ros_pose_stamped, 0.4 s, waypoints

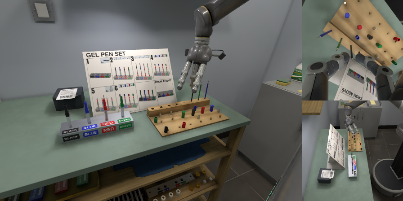R 569 -386 135, -2 5 -100, -38 92 6, 14, tips 0 -20 176, 30 125 157, 0 17 178, -30 125 157. Camera 169 194 389, 69 -56 -46, -62 -79 3
pose: {position: {x: 0.5693, y: -0.3856, z: 0.1348}, orientation: {x: 0.192, y: -0.981, z: -0.027, w: 0.007}}
gripper: {position: 0.0141}
thumb: {thumb_x: 0.0000, thumb_y: -0.0200, thumb_z: 0.1760}
index: {index_x: 0.0303, index_y: 0.1246, index_z: 0.1568}
middle: {middle_x: 0.0000, middle_y: 0.0175, middle_z: 0.1784}
ring: {ring_x: -0.0303, ring_y: 0.1245, ring_z: 0.1568}

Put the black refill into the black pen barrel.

pose: {position: {x: 0.5694, y: -0.3857, z: 0.1306}, orientation: {x: 0.192, y: -0.981, z: -0.027, w: 0.007}}
gripper: {position: 0.0150}
thumb: {thumb_x: 0.0000, thumb_y: -0.0201, thumb_z: 0.1759}
index: {index_x: 0.0303, index_y: 0.1237, index_z: 0.1577}
middle: {middle_x: 0.0000, middle_y: 0.0181, middle_z: 0.1775}
ring: {ring_x: -0.0303, ring_y: 0.1252, ring_z: 0.1574}
